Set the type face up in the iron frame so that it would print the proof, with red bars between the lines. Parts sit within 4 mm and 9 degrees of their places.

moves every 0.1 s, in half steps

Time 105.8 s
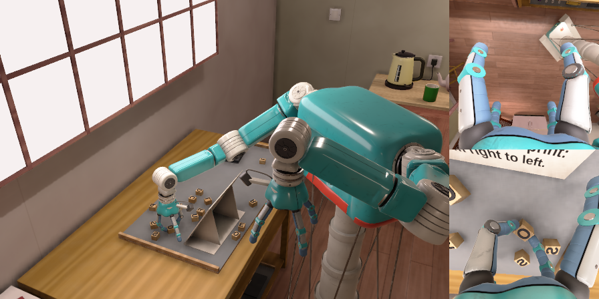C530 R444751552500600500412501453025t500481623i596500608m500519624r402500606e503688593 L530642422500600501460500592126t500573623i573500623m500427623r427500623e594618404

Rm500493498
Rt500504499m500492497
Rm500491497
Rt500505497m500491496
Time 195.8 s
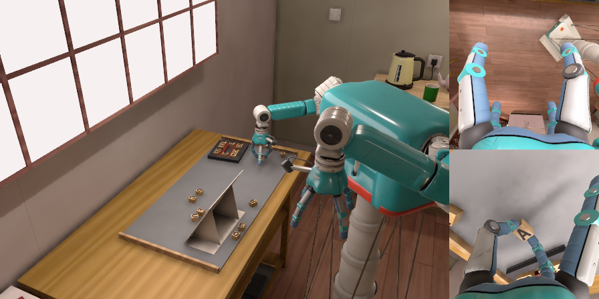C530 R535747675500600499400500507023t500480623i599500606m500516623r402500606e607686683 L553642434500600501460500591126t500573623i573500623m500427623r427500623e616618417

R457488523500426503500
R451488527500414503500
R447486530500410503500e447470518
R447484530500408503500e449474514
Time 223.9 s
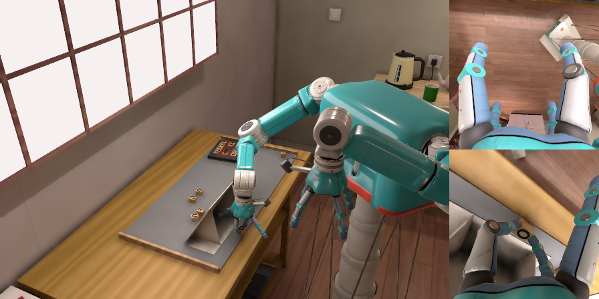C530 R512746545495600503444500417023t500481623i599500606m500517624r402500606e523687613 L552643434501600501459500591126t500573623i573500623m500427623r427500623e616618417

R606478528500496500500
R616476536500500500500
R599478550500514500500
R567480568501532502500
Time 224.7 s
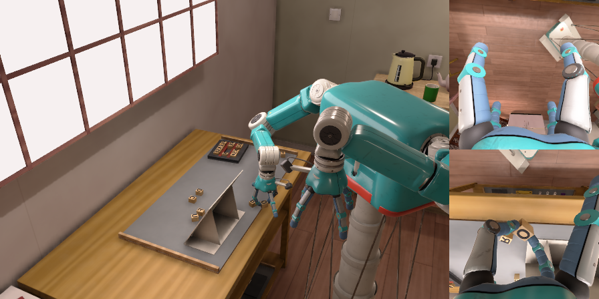C530 R531740578495600505404497471023t500481623i599500606m500517624r402500606e535693644 L552642434501600501460500591126t500573623i573500623m500427623r427500623e616618417

R463496621499596506500e550474609
R463496621500598507500e554466604
R463496621500596507500
R463496624499596508500
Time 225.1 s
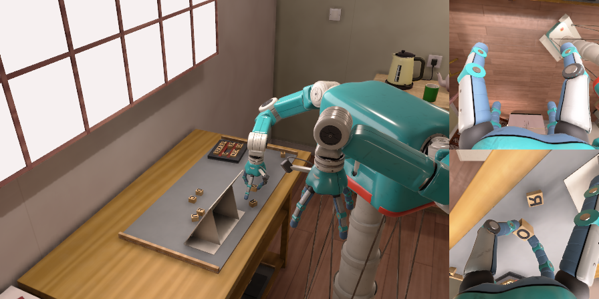C530 R523740605495600508410492543023t500481623i599500606m500517624r402500606e547686667 L552642434500600501460500591126t500573623i573500623m500427623r427500623e616618417

R463496621497596510500
R463496621500598510500
R463496621500596510500
R464496623498594511500
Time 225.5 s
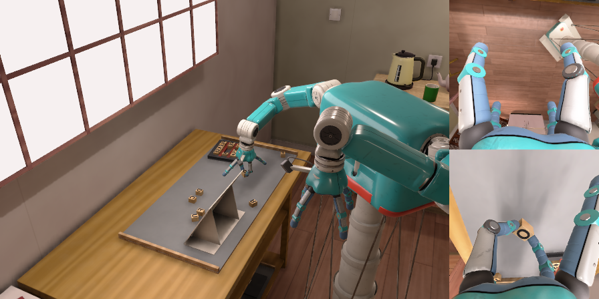C530 R514739632495599511463488592023t500481623i599500606m500517624r402500606e561677681 L552642434501600501460500591126t500573623i573500623m500427623r427500623e616618417

R466496622498586511500
R469496620501570509500
R480500614505524504500
R490502607506472498500e526446526
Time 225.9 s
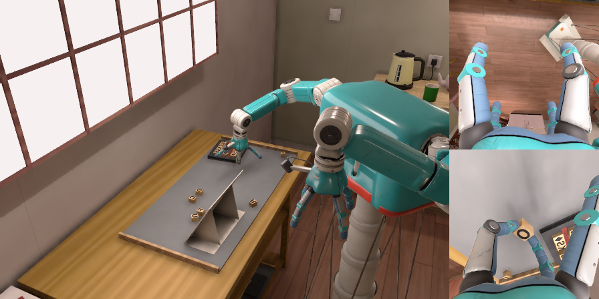C530 R509739658494599514496486599023t500481623i599500606m500517624r402500606e571671688 L552642434501600501460500591126t500573623i573500623m500427623r427500623e616618417

R498502604509434491500
R502502604511414488500
R504504603510406486500
R504504600510404486500
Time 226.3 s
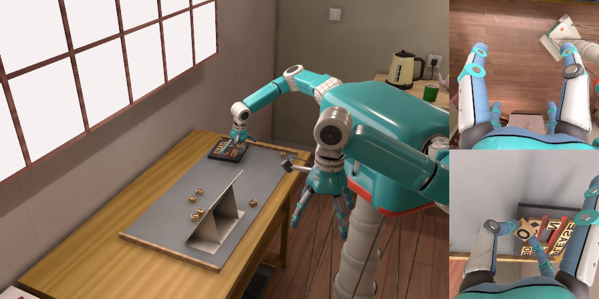C530 R509741681494598517436483575023t500481623i599500606m500517624r402500606e574658692 L552642434500600501460500591126t500573623i573500623m500427623r427500623e616619417

R504502593510410486500
R504502583510422486500
R503500557508446490500
R502500530504470495500
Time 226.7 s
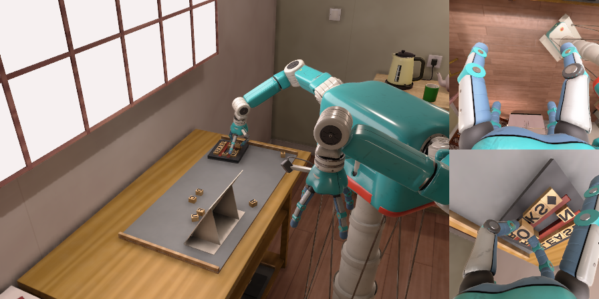C530 R509741696494598519407487535023t500481623i599500606m500517624r402500606e575652693 L552642434500600500460500591126t500573623i573500623m500427623r427500623e616619417

R501498512502486496500
R502498503502496499500
hold
hold
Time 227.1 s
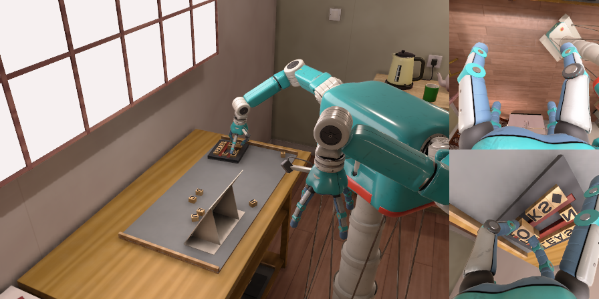C530 R510741697494598520406488531023t500481623i599500606m500517624r402500606e575652693 L552642434500600500460500591126t500573623i573500623m500427623r427500623e616619417

R499500498501500504500
R499504498502498506500
R499504498503496508500
R499504498503496508500
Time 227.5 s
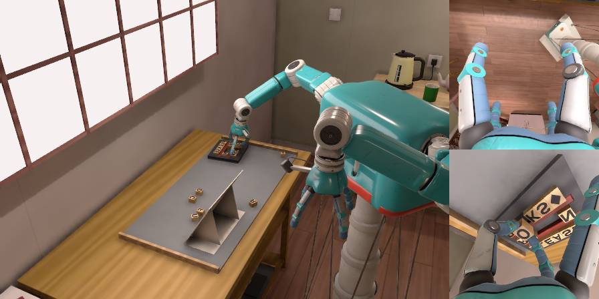C530 R509742697489597521406483529023t500481623i599500606m500517624r402500606e576653693 L552642434500600500459500591126t500573623i573500623m500427623r427500623e616619417

R500504500
R500506500
R500504500
R500502497498500501500
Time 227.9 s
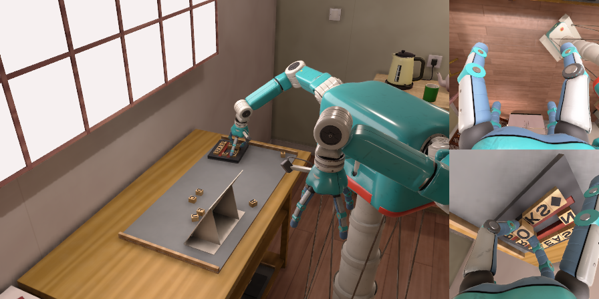C530 R509744697488597522406482529023t500481623i599500606m500517624r402500606e577654693 L552642434500600500460500591126t500573623i573500623m500427623r427500623e616619417

R502504499492500503500
R502506503488498504500
R502508506486498505500
R502510506486500505500
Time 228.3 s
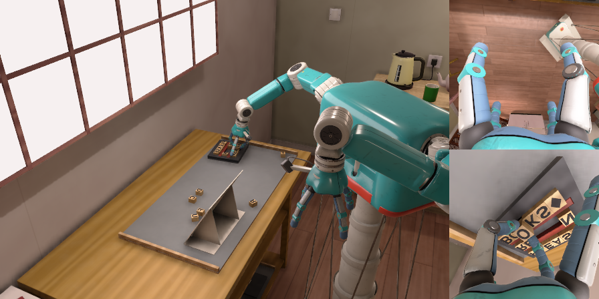C530 R509746697485598513406482530023t500481623i599500606m500517624r402500606e579656693 L553642434500600500459500591126t500573623i573500623m500427623r427500623e616619417

R505506504492500503500
R504502502
R502502499498500497500
R499504498497500492500
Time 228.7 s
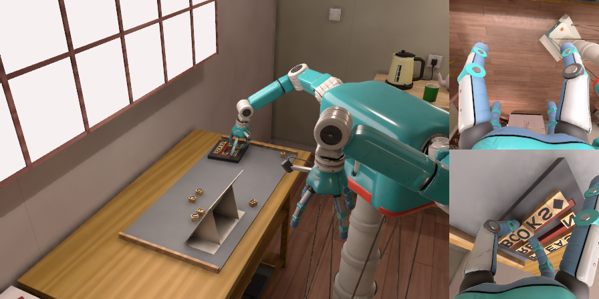C530 R509747697485598510406482530023t500481623i599500606m500517624r402500606e580657693 L553642434500600501459500591126t500573623i573500623m500427623r427500623e616619417

R498506501498500490500
R497506502498500487500
R498502501498500490500
R497500500497500492500
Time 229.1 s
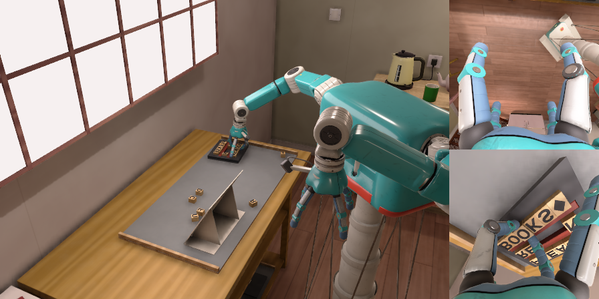C530 R509748697494599508405492530023t500481623i599500606m500517624r402500606e576660692 L552642434500600500460500591126t500573623i573500623m500427623r427500623e616619417

R500498500498500494500
hold
hold
hold
R500498500t500494500m500508500
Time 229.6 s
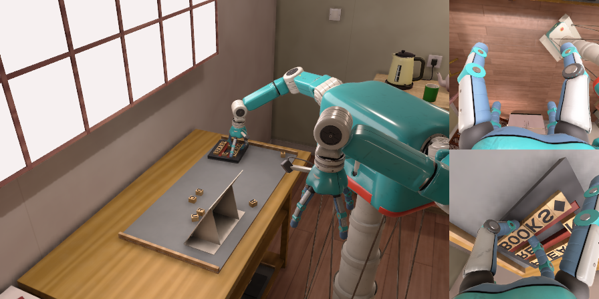C530 R508748697496600507405494531023t500481623i599500606m500517624r402500606e575660692 L552642434500600500459500591126t500573623i573500623m500427623r427500623e616619417

Rt500491500m500509499
Rt500490500
Rt500497500m500504500
Rt500503500m500500501
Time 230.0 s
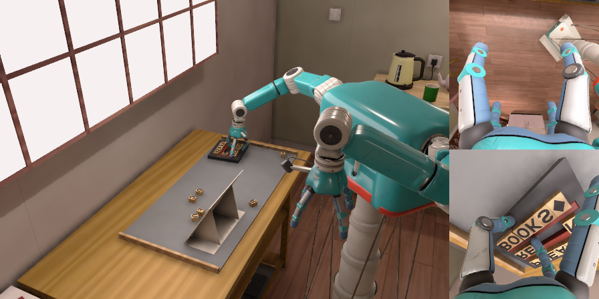C530 R508749697496600507405494531039t500472623i599500606m500525623r402500606e574660691 L552642434500600500459500591126t500573623i573500623m500427623r427500623e616619417

hold
Rm500498500
hold
hold
R501490502t500501501
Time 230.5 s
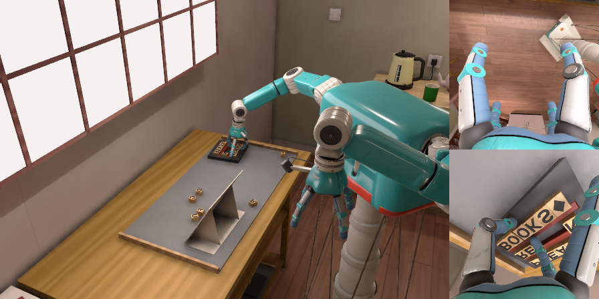C530 R508748697496600507405494531034t500476623i599500606m500524623r402500606e574660691 L552642434500600500460500591126t500573623i573500623m500427623r427500623e616619417

R503480500
R507466500500498500500e502464506
R518458497500494500500e509452509
R546468489502484499500e535450512
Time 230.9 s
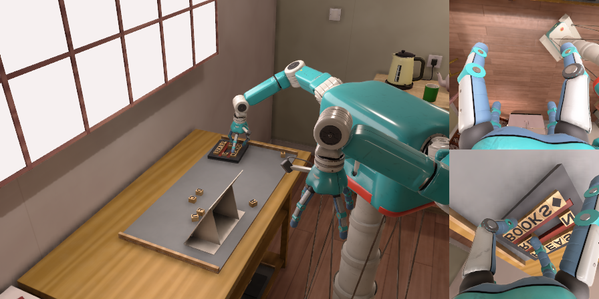C530 R511742697495600508404494527033t500477624i599500606m500523623r402500606e576653693 L552642434501600501460500591126t500573623i573500623m500427623r427500623e616618417

R575486484502478499500
R589498481499492498500
R590502478497514500500e583506510
R579502481496548501500e607554503
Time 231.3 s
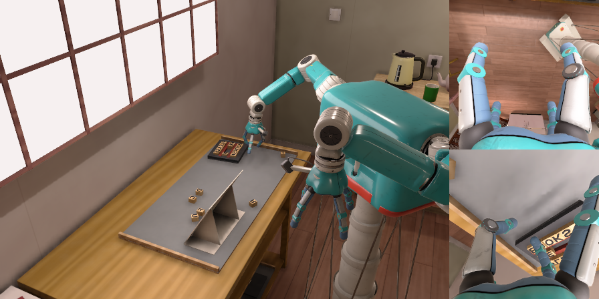C530 R528741692496600507403494524033t500477624i599500606m500523623r402500606e590648695 L553643434500600500459500591126t500573623i573500623m500427623r427500623e616618417

R570504485494576502500e610590489
R563504485493588505500e604598474
R562506483494590502500e591584466
R566504486493588500500e581572458
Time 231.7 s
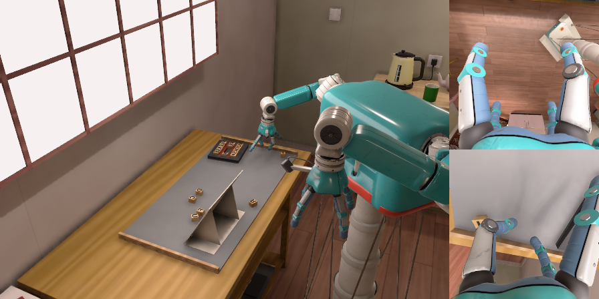C530 R544743688498600504443495582033t500477624i599500606m500523623r402500606e613667691 L553642434500600500460500591126t500573623i573500623m500427623r427500623e616618417

R571502489494584499500e581562452
R580498495494578499500e583560441
R582496501494570499500e578562430
R563496502496550498500e555542446
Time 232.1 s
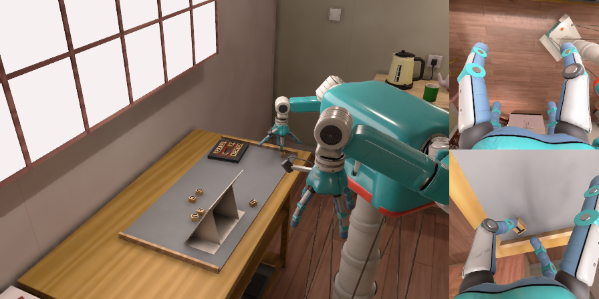C530 R561743688499600500495500600033t500477624i599500606m500523623r402500606e631680678 L553642434500600500459500591126t500573623i573500623m500427623r427500623e616618417

R536498502498528497500
R514498502499512498500
hold
hold
hold
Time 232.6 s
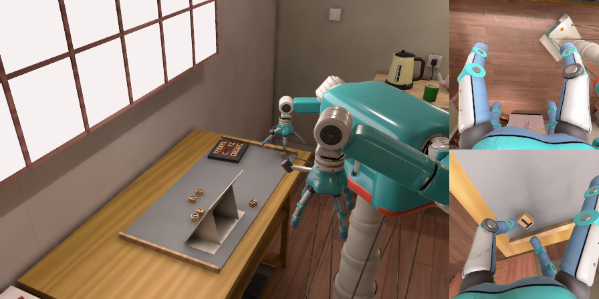C530 R564742688500600500504500600033t500477624i599500606m500523623r402500606e635682674 L553642434500600500460500591126t500573623i573500623m500427623r427500623e616619417

hold
hold
R499500498
hold
R500498500
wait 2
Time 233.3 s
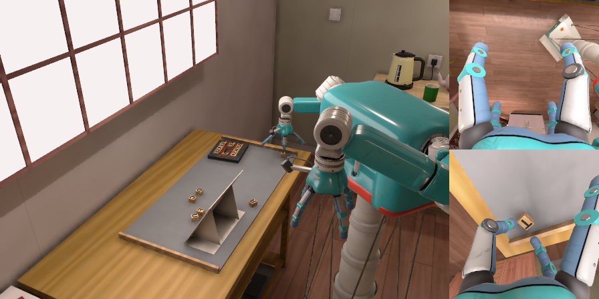C530 R564743688500600500504500600033t500477624i599500606m500523623r402500606e635682674 L553642434500600500460500591126t500573623i573500623m500427623r427500623e616619417

R500504503500498500500
R500514503
R498524504500496500500
R498528504
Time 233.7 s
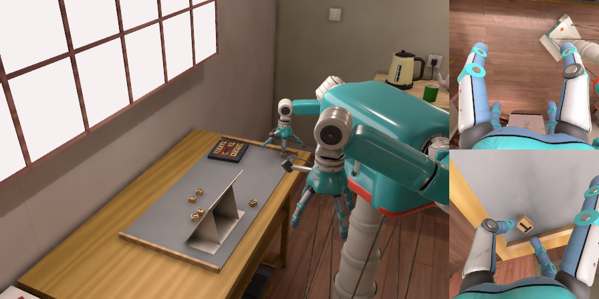C530 R563747688500600500501500600033t500477624i599500606m500523623r402500606e634684674 L553642434500600500460500591126t500573623i573500623m500427623r427500623e616619417

R500524503
R502520499
R500514500
R501506502
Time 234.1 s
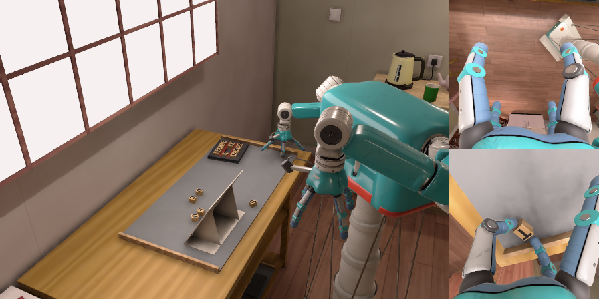C530 R563751689500600500501500600033t500477624i599500606m500523623r402500606e633686673 L553642434500600500459500591126t500573623i573500623m500427623r427500623e616619417

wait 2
R500498500
hold
Rt500505500m500493500
hold
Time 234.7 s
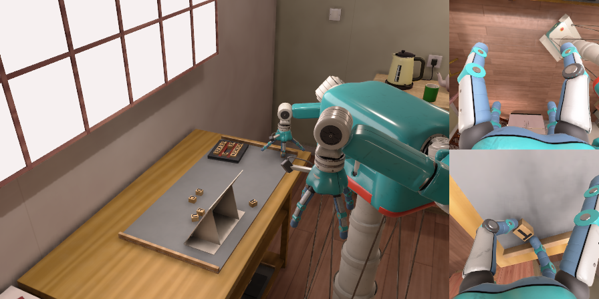C530 R563751689500600500501500600028t500480624i599500606m500521623r402500606e633686673 L553642434500600500459500591126t500573623i573500623m500427623r427500623e616619417

hold
hold
Rt500502499m500495499
Rt500503498m500493498
Rt500504497m500492497
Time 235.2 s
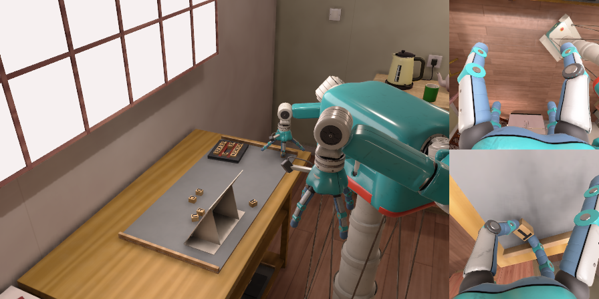C530 R563751689500600500501500600023t500481623i599500606m500517624r402500606e633686673 L553642434500600500460500591126t500573623i573500623m500427623r427500623e616619417

Rm500492496
Rt500505497m500491496
Rt500506498m500491496
hold
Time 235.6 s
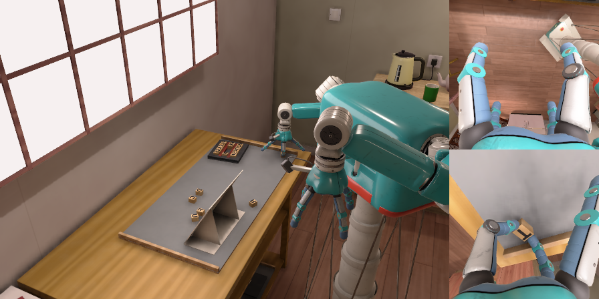C530 R563751689500600500501500600023t500481623i599500606m500517623r402500606e633686673 L553642434500600500460500591126t500573623i573500623m500427623r427500623e616619417

hold
R500490500
R500478500
R500458500
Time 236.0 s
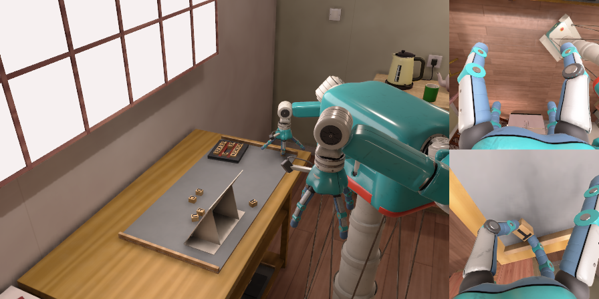C530 R563748689500600500501500600023t500481623i599500606m500517623r402500606e634685674 L553642434500600500460500591126t500573623i573500623m500427623r427500623e616619417

R497444502500496500500
R479452505501486502500
R454468508501474502500
R417486514502454503500
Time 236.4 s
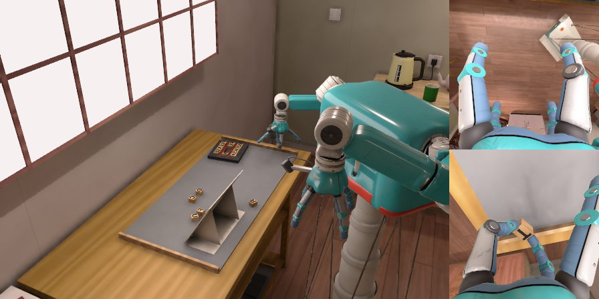C530 R556739690499600501486499599023t500481623i599500606m500517623r402500606e630681678 L553642434500600500460500591126t500573623i573500623m500427623r427500623e616619417

R387498521502438506500
R371504522505428507500
R368504524506426505500
R370504523506426505500
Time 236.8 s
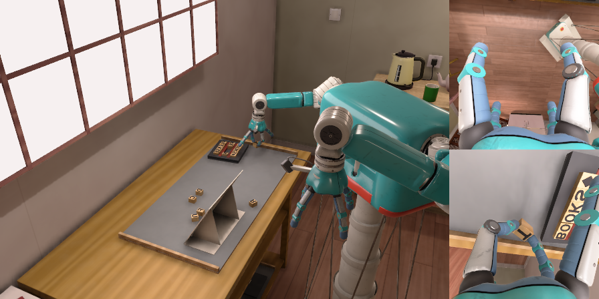C530 R528740695494600502437495578023t500481623i599500606m500517623r402500606e606680687 L552642434500600500459500591126t500573623i573500623m500427623r427500623e616619417

R371504522507426507500
R378504522507430507500
R393502519508440504500
R429500513507458503500
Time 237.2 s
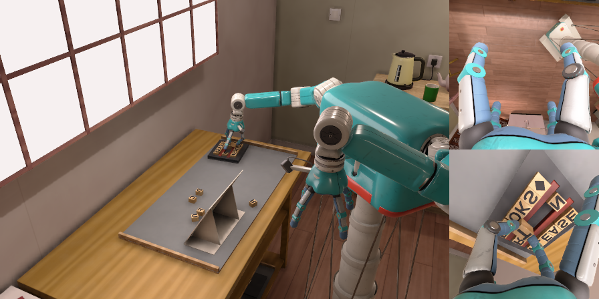C530 R502742700490599504408489539022t500481623i599500606m500517623r402500606e581678687 L552642434500600500460500591126t500573623i573500623m500427623r427500623e616619417

R464498508504476502500
R488498504
hold
hold
hold
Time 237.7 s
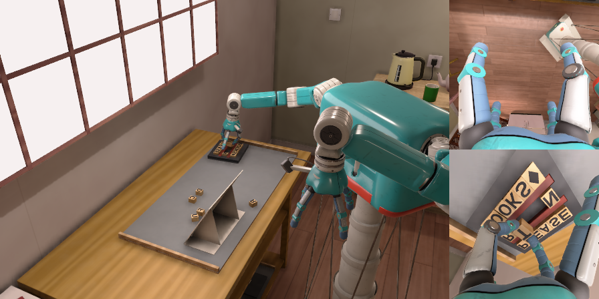C530 R499742700489599504406488532022t500481623i599500606m500517623r402500606e576678686 L552642434500600500459500591126t500573623i573500623m500427623r427500623e616619417

hold
hold
hold
R502500499
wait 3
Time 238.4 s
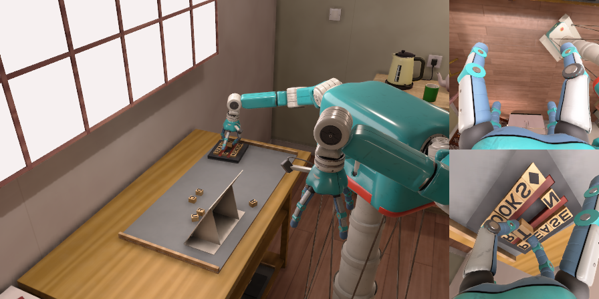C530 R499742700489599504406488532022t500481623i599500606m500517623r402500606e576678686 L552642434500600500460500591126t500573623i573500623m500427623r427500623e616619417

R500498500500498500500
R498500501
R496500501500498500500
R496502501
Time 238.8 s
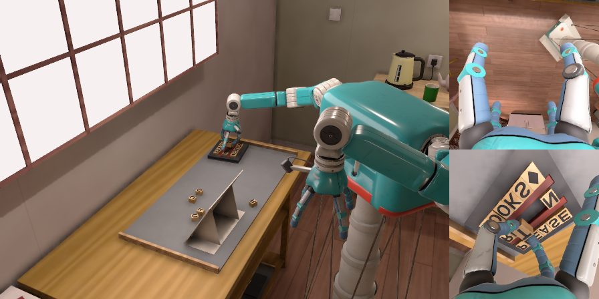C530 R499742700489599504406488531022t500481623i599500606m500517623r402500606e576678686 L552642434500600500460500591126t500573623i573500623m500427623r427500623e616619417

R498508501
R503514500
R502514499
R500512500
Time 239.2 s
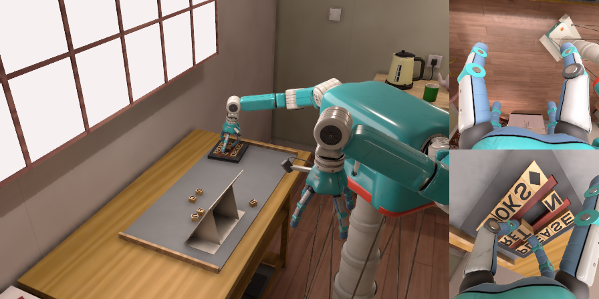C530 R499745700489599504406488531022t500481623i599500606m500517623r402500606e575680685 L553642434500600500460500591126t500573623i573500623m500427623r427500623e616619417

R503506500
R504502499
R501500502499498498500
R501502504497498492500
